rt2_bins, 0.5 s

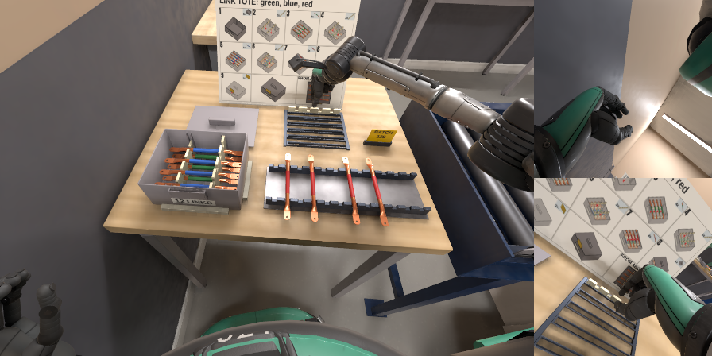R 687 -264 61, 8 0 -100, 98 -17 8, 4, tips 15 33 124, 16 60 126, 7 44 74, -10 40 66, -21 39 59. L 205 245 193, 65 -45 61, -16 -87 -46, 21, tips 15 -29 124, 21 -64 126, 4 -65 125, -12 -65 122, -28 -67 110. Base. Head -10 49. Camera 114 -13 481, 58 -11 -81, -17 -99 1

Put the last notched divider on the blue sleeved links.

0 132 122 118 127 129 121 242 128 128 128 128 128 128 128 128 128 128 128 128 128 128 128 128 128 128 128 128 128 200 128 128 128 128 128 128 128 128 128 128 128 128 128 128 128 128 128 128 128 128
